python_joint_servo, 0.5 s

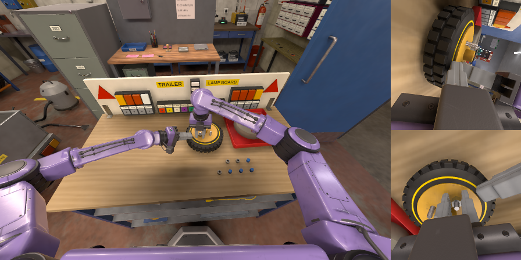R joints 83 17 101 79 -57 -120 -71, 541 -30 74, 0 0 -100, 12 99 0, 22. L joints 78 52 83 108 -53 -13 45, 542 24 67, 38 -85 -36, 15 -33 93, 0. Torso joints 735. Base. Head -1 48. Camera 127 -1 569, 67 -1 -74, -1 -100 0
right.servo_j([1.456, 0.304, 1.758, 1.380, -0.987, -2.101, -1.248])
right.gripper.move(0.022)
left.servo_j([1.364, 0.915, 1.446, 1.882, -0.930, -0.234, 0.789])
left.gripper.move(0.000)
torso.move(0.735)
base.move(0.000, 0.000, 0.000)
head.move(-0.014, 0.839)

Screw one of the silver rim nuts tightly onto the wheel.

right.servo_j([1.341, 0.287, 1.914, 1.377, -1.035, -2.251, -2.136])
left.servo_j([1.366, 0.907, 1.435, 1.872, -0.932, -0.242, 0.795])
